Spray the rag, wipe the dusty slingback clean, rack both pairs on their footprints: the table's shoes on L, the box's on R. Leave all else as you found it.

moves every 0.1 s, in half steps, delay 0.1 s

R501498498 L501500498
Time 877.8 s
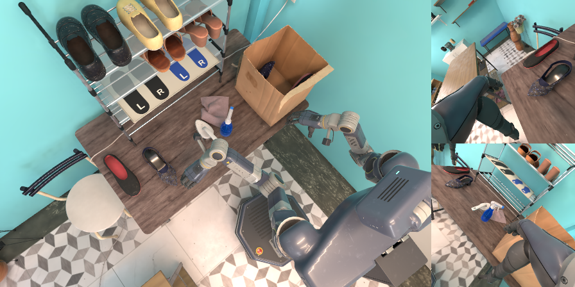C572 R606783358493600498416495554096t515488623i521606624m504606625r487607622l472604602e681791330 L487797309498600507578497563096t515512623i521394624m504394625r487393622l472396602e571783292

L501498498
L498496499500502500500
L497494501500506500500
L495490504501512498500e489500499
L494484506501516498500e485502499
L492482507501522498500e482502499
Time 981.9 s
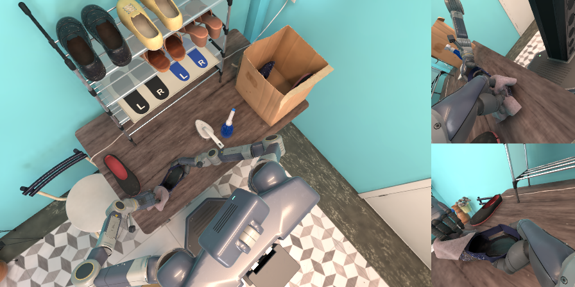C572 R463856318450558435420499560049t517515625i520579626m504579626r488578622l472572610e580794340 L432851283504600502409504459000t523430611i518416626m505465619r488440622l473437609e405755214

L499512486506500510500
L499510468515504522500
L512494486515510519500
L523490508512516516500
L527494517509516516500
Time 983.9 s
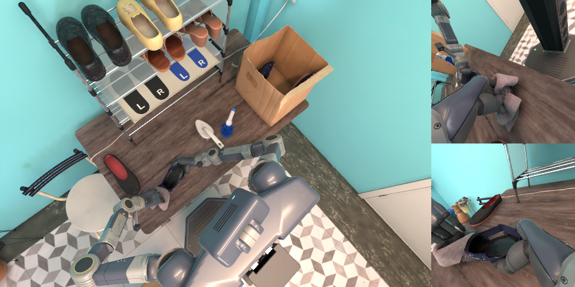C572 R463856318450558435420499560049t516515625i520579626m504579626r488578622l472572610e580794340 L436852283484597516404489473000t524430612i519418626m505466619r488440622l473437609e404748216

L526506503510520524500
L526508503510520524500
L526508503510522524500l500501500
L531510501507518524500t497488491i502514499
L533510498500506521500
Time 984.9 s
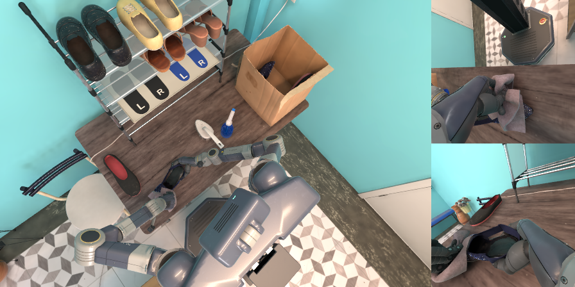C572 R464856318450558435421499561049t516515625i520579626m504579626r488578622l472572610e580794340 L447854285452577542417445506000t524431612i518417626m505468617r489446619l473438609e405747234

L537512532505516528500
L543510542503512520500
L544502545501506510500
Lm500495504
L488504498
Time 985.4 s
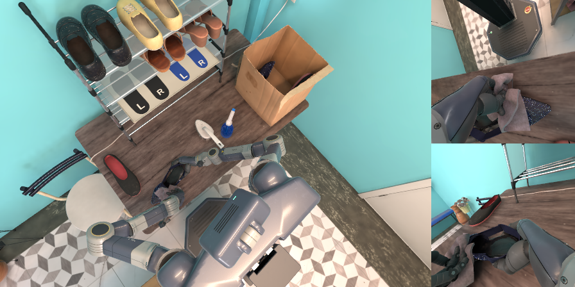C572 R464856319450558436421499561049t516515625i520579626m504579626r488578622l472573610e580794340 L457854292446569548426434512000t524431612i518417626m505468616r489446619l473438609e409758243

L463502475500496496500
L452496462499488486500
L470496477
L503506506500502509500
L529508530499508518500m500499500r500507498
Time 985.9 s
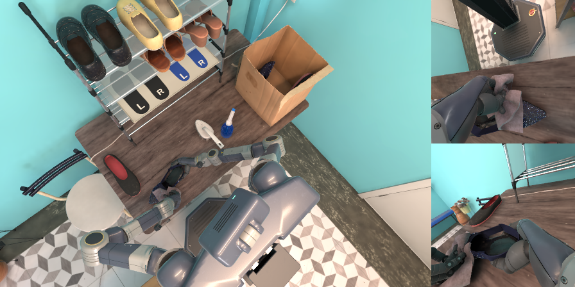C572 R463856318449558436421499562049t519515625i520580625m504579626r488577622l472571609e580795339 L451854287449572546421439509000t524430612i518417626m505466618r488439622l473438609e407756235

L540500540
L522498523r500504499
L485504494r500499500
L461502472500496496500
L453496461499490486500r501500500
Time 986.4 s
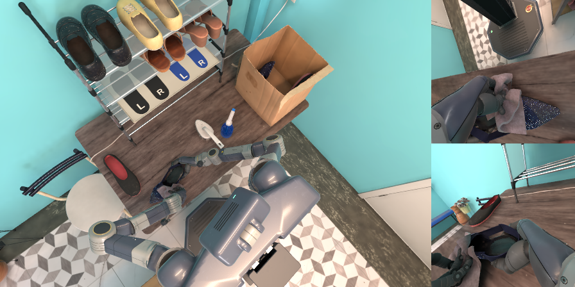C572 R463856318449557435421499561049t519515625i520580625m504579626r488577622l472571609e580795339 L455854291446570548425435512000t524430612i518417626m506467616r487442621l473438609e408759237

L460494469500488484500r501504499
L478496486
L491500495498498499500
Lr500503499
Lr500502499
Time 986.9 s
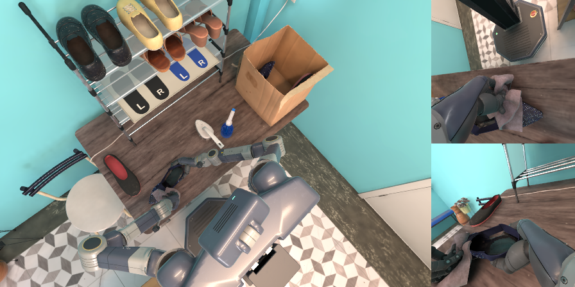C572 R463856318449557435421499561049t520515625i520580625m504578626r488577622l472571609e580795339 L450853286451574545419442508000t524430612i518417626m505466617r488443621l473438609e405754230

Le501494507
L501498498500500500500
L507484492r500503499e498504483
L513466484499498502500e496510466
L519452481t496493495i502513499m500498502r500501500e497500473
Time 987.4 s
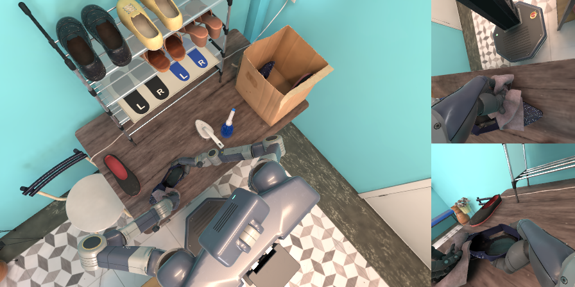C572 R463856318450557435421500561049t519515625i520580625m504578626r488577622l472571610e580794340 L451850284451575545419442508000t524430612i518417626m505466618r488444620l473438609e405754226

L526444482t495499500i502508500m499496504r500498501e497486489
L532442483t493506504i502504500m499494504r500497501e498480504
L533442486t494504503i502505500e498478508
L522460489t494502502i502506500m500497501r500501500e499484506
Li501505500
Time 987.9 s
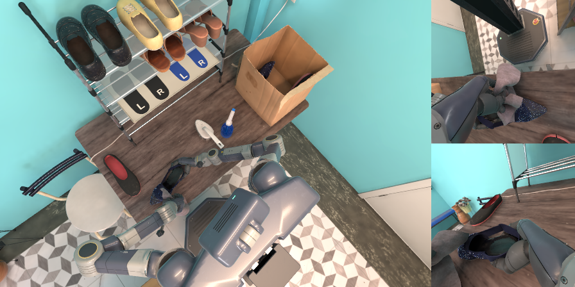C572 R463856318450557435420500560049t519515625i520580625m504578626r488577622l472571610e580794340 L458835280450575544419441508000t521434615i520416626m505461621r487441621l473438609e404750226

L501498498i501506500m500499501
Lt497504502i501503500m500498501r500499500
hold
hold
Lt498501501r500501500
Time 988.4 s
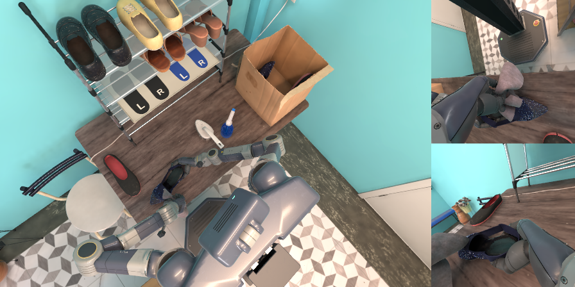C572 R463856318450557435420500560049t519515625i520580625m504578626r488577622l472571610e580794340 L458835280450574544419441508000t519436616i521416626m505460621r487441621l473438609e404750226

hold
hold
Lr501500500
Lr500499500
hold
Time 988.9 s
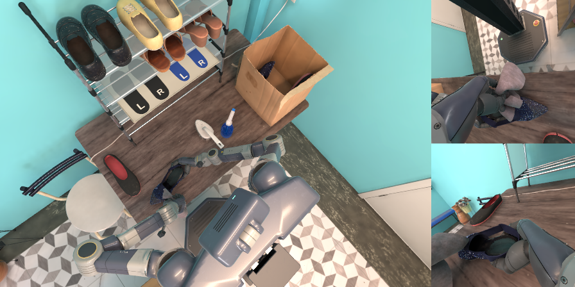C572 R463856318450557435420500560049t519515625i520580625m504578626r488577622l472571610e580794340 L458835280450574544419441508000t519436616i521416626m505460621r488441622l473438609e404750226

Lr500501499
hold
hold
Lr500501500
hold
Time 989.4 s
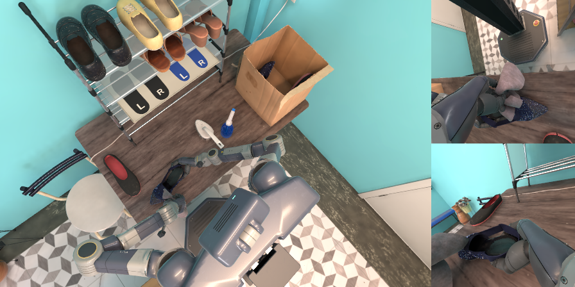C572 R463856318450557435420500560049t519515625i520580625m504578626r488577622l472571610e580794340 L458835280450574544419441508000t519436616i521416626m505460621r488441621l473438609e404750226

hold
hold
hold
hold
hold
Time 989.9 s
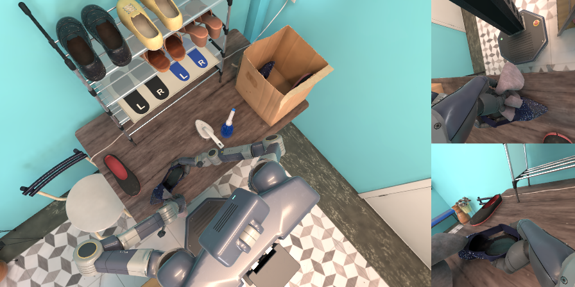C572 R463856318450557435420500560049t519515625i520580625m504578626r488577622l472571610e580794340 L458835280450574544419441508000t519436616i521416626m505460621r487441621l473438609e404750226

hold
hold
L484504500497492489500
L463508500494482478500
L446510503492474468500t498499499i500504500m500500501
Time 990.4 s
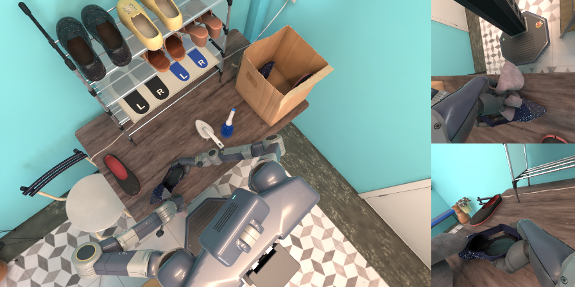C572 R463856318450557435420499560049t519515625i520580625m504578626r488577622l472571610e580794340 L453837280455581537413451502000t519436616i521417626m505460621r487441621l473438609e404746221

L435512506491470463500t498501500i500502500m500499501e498474437
L430512507490468460500t499497498i500505500m500501500e503508431
L433514506490468460500t498501500i500502500m500499500e508538436
L446522507492474468500e509552455
L462530507495482477500e509554480
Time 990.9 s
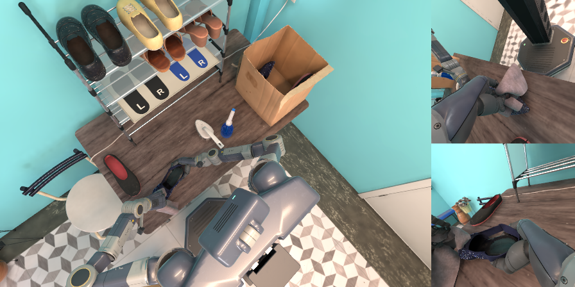C572 R463856318450557435420500560049t519515625i520580625m504578626r488577622l472571610e580794340 L436843282477595521404482479000t518437616i521417626m505460621r487442621l473438609e405749205

L476536507498490487500
L487538507
L495530504500500500500
L498518504
L500508500
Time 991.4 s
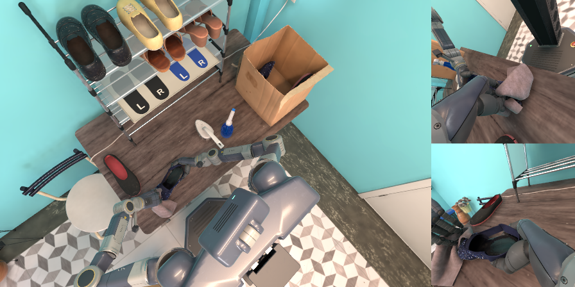C572 R463856318450557435420499560049t519515625i520580625m504578626r488577622l472571610e580794340 L433850283481596519404486476000t518437616i521417626m505460621r487442621l473438609e406758205

hold
hold
hold
L495502497
L479508488498500499500
L467510482
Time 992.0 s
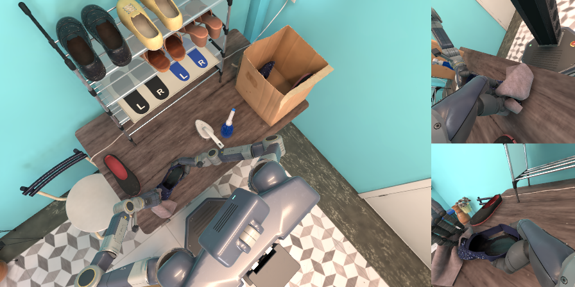C572 R463856318450557435420499560049t519515625i520580625m504578626r488577622l472571610e580794340 L431851282481596519404486476000t518437616i521417626m505460621r487442621l473438609e407759204

L466506479
L476500489
L496492511
L510488528
L512492532
